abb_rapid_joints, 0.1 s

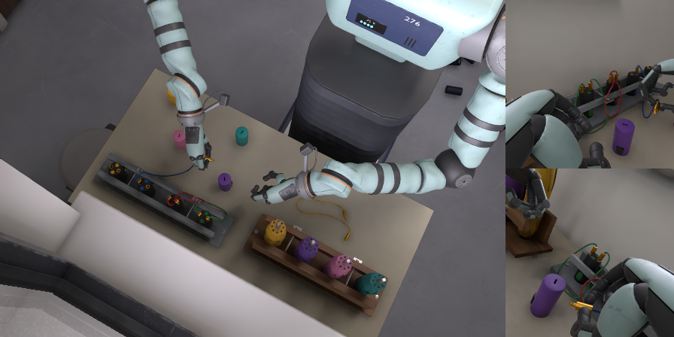R joints 36 76 -60 112 49 -22 58, 460 -246 85, 6 33 -94, 94 31 17, 0, tips 15 28 90, 16 46 91, 5 37 55. L joints 36 15 -44 96 49 -57 72, 451 -106 110, -18 -68 -71, -97 26 0, 8, tips 15 -25 90, 15 -54 91, 5 -36 62. Torso joints 266. Base. Camera 754 12 1312, -26 -12 -96, -48 88 2
T_ROB_R: MoveAbsJ [36.3,75.9,-59.7,111.7,49.0,-22.3,57.9], vmax, fine, tool0;
T_ROB_R: g_MoveTo 0.3;
T_ROB_R: Set_thumb [15.3,28.4,90.3];
T_ROB_R: Set_index [15.9,45.7,91.3];
T_ROB_R: Set_middle [5.1,36.9,55.0];
T_ROB_L: MoveAbsJ [36.1,14.9,-43.5,96.3,49.4,-57.4,72.4], vmax, fine, tool0;
T_ROB_L: g_MoveTo 8.2;
T_ROB_L: Set_thumb [14.7,-24.6,90.4];
T_ROB_L: Set_index [14.6,-54.4,91.4];
T_ROB_L: Set_middle [4.9,-36.4,61.7];
Set_torso [265.6];
Set_base [0.0,0.0,0.0];

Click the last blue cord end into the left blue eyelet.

T_ROB_R: MoveAbsJ [37.0,76.1,-57.5,112.9,44.6,-27.6,57.6], vmax, fine, tool0;
T_ROB_R: g_MoveTo 0.0;
T_ROB_R: Set_thumb [15.4,30.7,89.2];
T_ROB_R: Set_index [16.2,43.0,89.7];
T_ROB_R: Set_middle [5.1,36.9,55.2];
T_ROB_L: g_MoveTo 8.6;
T_ROB_L: Set_thumb [14.7,-24.7,90.4];
T_ROB_L: Set_index [14.5,-54.1,91.2];
T_ROB_L: Set_middle [4.8,-36.5,62.0];
Set_base [0.0,0.1,0.0];
